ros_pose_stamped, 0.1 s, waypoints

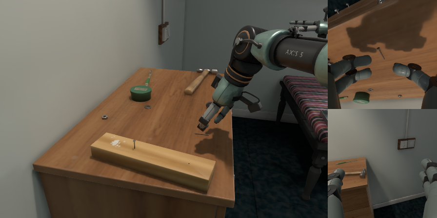R 624 -257 1172, 85 53 -7, 53 -85 1, 126, tips 0 -75 146, 12 74 147, -12 74 147. L 393 406 994, 36 12 -93, -36 93 -2, 32, tips 0 25 129, 12 -24 131, -12 -24 131. Camera -17 803 1311, 76 -48 -44, -53 -85 1
right_pose: {position: {x: 0.6243, y: -0.2567, z: 1.1717}, orientation: {x: -0.703, y: -0.204, z: -0.656, w: 0.186}}
right_gripper: {position: 0.1261}
right_thumb: {thumb_x: 0.0000, thumb_y: -0.0749, thumb_z: 0.1456}
right_index: {index_x: 0.0115, index_y: 0.0736, index_z: 0.1467}
right_middle: {middle_x: -0.0115, middle_y: 0.0736, middle_z: 0.1467}
left_pose: {position: {x: 0.3925, y: 0.4059, z: 0.9941}, orientation: {x: -0.182, y: 0.964, z: 0.024, w: 0.192}}
left_gripper: {position: 0.0317}
left_thumb: {thumb_x: 0.0000, thumb_y: 0.0247, thumb_z: 0.1294}
left_index: {index_x: 0.0115, index_y: -0.0241, index_z: 0.1308}
left_middle: {middle_x: -0.0115, middle_y: -0.0241, middle_z: 0.1308}

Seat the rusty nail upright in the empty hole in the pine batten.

right_pose: {position: {x: 0.6243, y: -0.2562, z: 1.1717}, orientation: {x: -0.703, y: -0.204, z: -0.656, w: 0.186}}
left_pose: {position: {x: 0.3894, y: 0.4008, z: 0.9861}, orientation: {x: -0.271, y: 0.956, z: 0.010, w: 0.114}}
left_gripper: {position: 0.0325}
left_index: {index_x: 0.0115, index_y: -0.0242, index_z: 0.1313}
left_middle: {middle_x: -0.0115, middle_y: -0.0242, middle_z: 0.1313}
